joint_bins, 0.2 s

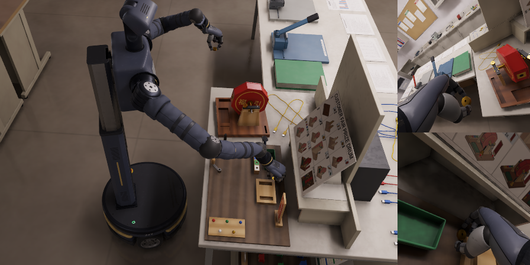R joints 64 44 -97 64 40 -41 77, 647 -385 24, 0 0 -100, 91 -42 0, 21, tips 15 21 125, 15 72 125, 6 43 74, -10 40 66, -22 40 59. L joints 46 57 -26 130 53 -103 51, 473 278 350, 0 0 -100, -100 -9 0, 10, tips 15 -30 124, 16 -63 125, 6 -45 62, -11 -43 56, -22 -42 51. Torso joints 755. Base. Camera 45 -1425 1535, 14 67 -73, 98 -18 2

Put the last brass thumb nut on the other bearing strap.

128 128 128 128 128 128 128 36 128 133 128 128 124 128 128 128 128 128 128 128 128 128 128 128 128 128 128 128 128 128 0 128 128 128 128 128 128 128 128 128 128 128 128 128 128 128 128 128 128 128
